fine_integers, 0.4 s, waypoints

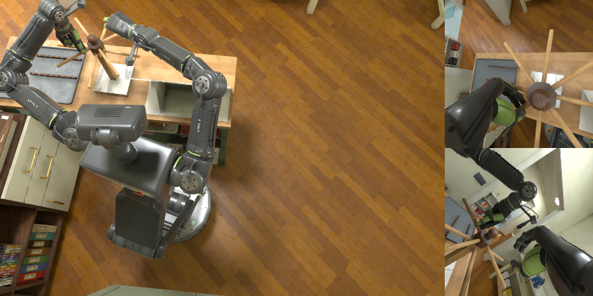R 473 285 1212, 37 51 -77, -3 84 55, 24, tips 15 27 125, 24 67 126, 7 66 125, -10 40 66, -21 39 60. L 393 436 1114, -29 -40 -87, -44 -75 49, 7, tips 14 -34 124, 24 -56 126, 6 -56 125, -10 -43 57, -21 -41 52. Base. Camera -129 -365 2169, 29 9 -95, 35 -94 2
47254,28453,121172,1175,26471,7929,2417,1484,2735,12452,2355,6678,12583,658,6626,12512,-988,4030,6620,-2146,3879,6003,39317,43596,111375,25465,-7173,-2455,740,1373,-3377,12397,2373,-5621,12553,580,-5612,12494,-1006,-4255,5694,-2138,-4107,5168,0,0,0

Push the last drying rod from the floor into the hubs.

47265,28444,121165,1172,26467,7931,2418,1484,2734,12452,2355,6677,12583,657,6626,12512,-988,4030,6620,-2146,3879,6003,39162,43653,111381,25462,-7176,-2453,1207,1353,-3037,12406,2388,-5940,12545,583,-5929,12503,-1019,-4277,5675,-2098,-4107,5158,11,21,-2
